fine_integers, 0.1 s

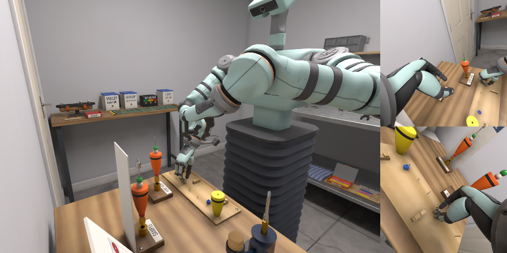R 466 2 33, 0 0 -100, 97 26 0, 5, tips 13 26 105, 13 52 105, 5 37 62. L 539 166 248, -24 -35 -90, -82 57 0, 12, tips 13 -22 105, 13 -57 106, 6 -37 62. Base. Camera 812 530 407, -55 -79 -28, -82 57 1
46625,242,3332,19137,24888,-44,512,1301,2633,10481,1313,5156,10545,525,3655,6224,53853,16554,24839,12672,-24278,2850,1228,1297,-2187,10463,1254,-5674,10567,571,-3675,6203,0,0,0

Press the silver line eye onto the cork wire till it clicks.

46700,233,3283,19133,24885,-34,0,1301,3233,10481,1413,4656,10545,524,3658,6197,53851,16563,24837,12672,-24277,2851,1240,1305,-2197,10464,1243,-5651,10566,565,-3691,6169,6,-16,0
